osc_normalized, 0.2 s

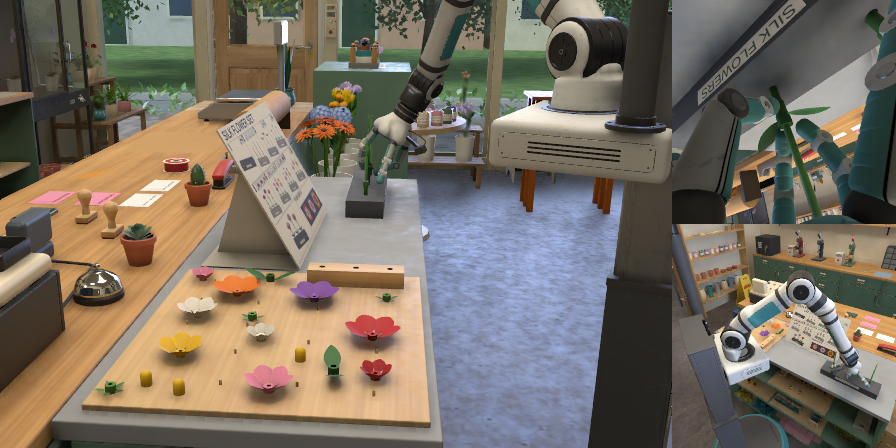R 617 -236 91, 50 18 -85, 79 31 53, 25, tips 0 -21 147, 109 -35 133, 12 17 147, -12 17 147, -112 -36 130. Base. Camera -220 1408 484, 47 -83 -29, -87 -50 1

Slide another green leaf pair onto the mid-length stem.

[0.001, 0.000, 0.006, 0.000, 0.000, 0.000, 0.67, 0.000, 0.000, 0.000, 0.005, -0.002, -0.007, 0.000, 0.000, 0.000, 0.000, 0.000, 0.000, -0.006, 0.000, -0.005, 0.000, 0.000, 0.000]
